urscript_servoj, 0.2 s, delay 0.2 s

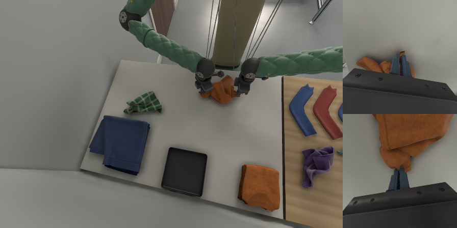R joints 36 44 -67 116 49 -89 118, 576 -159 42, 0 0 -100, 81 59 0, 4. L joints 76 30 -117 115 61 -65 4, 557 36 42, 3 0 -100, 100 0 3, 5. Torso joints 858. Base. Camera 1038 -136 881, -32 -19 -93, -21 97 -13
servoj([0.6220, 0.7713, -1.1637, 2.0270, 0.8562, -1.5614, 2.0586]) # right
rq_move(246) # right
servoj([1.3343, 0.5279, -2.0464, 2.0057, 1.0577, -1.1421, 0.0747]) # left
rq_move(244) # left
set_torso([0.858])
set_base([0.000, 0.000, 0.0000])

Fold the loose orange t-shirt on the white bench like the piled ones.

servoj([0.6185, 0.7851, -1.0955, 2.1068, 0.8619, -1.6293, 2.3052]) # right
rq_move(255) # right
servoj([1.3971, 0.5836, -2.0369, 2.0899, 1.0473, -1.1741, 0.0900]) # left
rq_move(255) # left
set_base([0.000, 0.000, -0.0001])
